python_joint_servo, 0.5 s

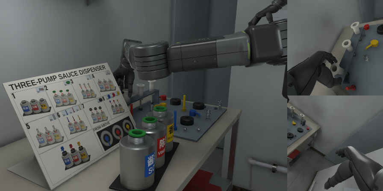R joints -55 145 54 48 138 -65 -31, 630 -316 369, 0 0 -100, 83 56 0, 96, tips 15 -12 123, 21 106 124, 4 106 125, -13 107 122, -28 104 102. L joints 71 64 -69 78 72 -54 16, 573 452 124, 0 0 -100, -100 -1 0, 51, tips 15 -14 124, 24 -81 126, 6 -80 126, -10 -40 66, -22 -39 59. Torso joints 329. Base. Camera -482 796 421, 89 -36 -27, -37 -93 0
right.servo_j([-0.961, 2.523, 0.944, 0.833, 2.405, -1.142, -0.545])
right.gripper.move(0.096)
right.move_thumb(0.015, -0.012, 0.123)
right.move_index(0.021, 0.106, 0.124)
right.move_middle(0.004, 0.106, 0.125)
right.move_ring(-0.013, 0.107, 0.122)
right.move_little(-0.028, 0.104, 0.102)
left.servo_j([1.232, 1.125, -1.206, 1.366, 1.252, -0.949, 0.273])
left.gripper.move(0.051)
left.move_thumb(0.015, -0.014, 0.124)
left.move_index(0.024, -0.081, 0.126)
left.move_middle(0.006, -0.080, 0.126)
left.move_ring(-0.010, -0.040, 0.066)
left.move_little(-0.022, -0.039, 0.059)
torso.move(0.329)
base.move(0.000, 0.000, 0.000)

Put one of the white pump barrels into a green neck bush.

left.servo_j([1.229, 1.125, -1.206, 1.367, 1.250, -0.945, 0.274])
left.gripper.move(0.039)
left.move_thumb(0.015, -0.020, 0.124)
left.move_index(0.024, -0.075, 0.126)
left.move_middle(0.006, -0.074, 0.126)
left.move_ring(-0.010, -0.041, 0.066)
